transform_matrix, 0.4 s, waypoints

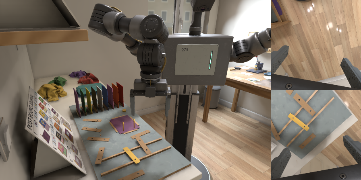R 523 -245 1066, 0 0 -100, 0 100 0, 110. L 499 306 1127, 0 0 -100, 0 100 0, 110. Base. Camera 1085 -252 1371, -93 -7 -36, -7 100 -1
right matrix: -1.000 0.000 -0.002 0.523 0.000 1.000 -0.001 -0.245 0.002 -0.001 -1.000 1.066; gripper: 0.110
left matrix: -1.000 0.000 -0.002 0.499 0.000 1.000 -0.001 0.306 0.002 -0.001 -1.000 1.127; gripper: 0.110
base: 0.000 0.000 0.000

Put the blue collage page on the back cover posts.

right matrix: -1.000 0.000 -0.001 0.523 0.000 1.000 0.000 -0.246 0.001 0.000 -1.000 1.066
left matrix: -1.000 0.000 -0.001 0.498 0.000 1.000 0.000 0.304 0.001 0.000 -1.000 1.128
base: 0.000 0.000 -0.242
